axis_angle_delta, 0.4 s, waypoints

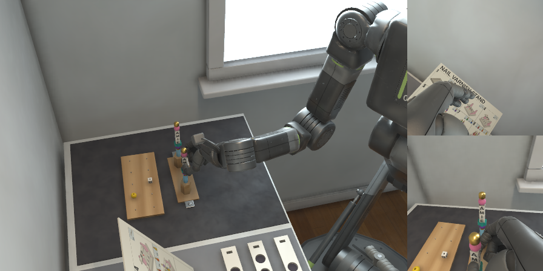R 391 -433 107, 48 -39 -79, -63 -78 0, 2, tips 18 33 107, 19 57 109, 6 44 74, -10 40 66, -22 39 60. L 510 106 387, -5 -98 -17, -100 5 1, 96, tips 15 12 123, 21 -106 124, 4 -106 125, -13 -107 122, -28 -104 102. Base. Camera 944 234 1088, -48 -51 -71, -73 69 0

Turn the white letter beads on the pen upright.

right position: 0.0 0.0 0.0; rotation: 0.01 0.02 1.00 5.8; gripper: 0.0; thumb: 0.0 0.7 -0.4; index: 0.1 -0.7 -0.5; middle: 0.0 0.0 -0.3; ring: 0.0 0.0 -0.3; little: 0.1 0.0 -0.3
left position: 0.0 0.0 0.0
base: 0.0 0.0 0.0
